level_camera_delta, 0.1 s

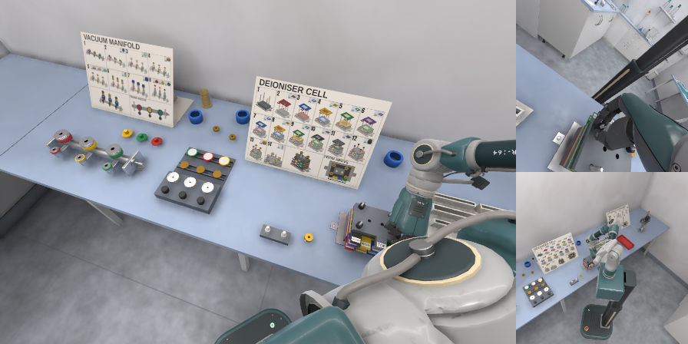R 362 596 217, 0 100 1, -32 1 -95, 6, tips 15 36 124, 23 57 125, 6 58 125, -10 43 56, -22 42 51. Base. Head -27 55. Camera 718, 0 82 57, 100 0 0

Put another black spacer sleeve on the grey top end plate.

R500505500500500500494t500512496i499494498m500493497r500500500l501500500 B500500500
